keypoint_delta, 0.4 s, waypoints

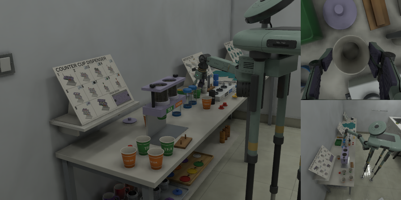R 328 606 2228, -21 95 23, 74 0 67, 68. Base. Camera 682, -1 29 96, 100 4 0

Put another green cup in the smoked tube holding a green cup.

R503468490503500502495500498 B500500500
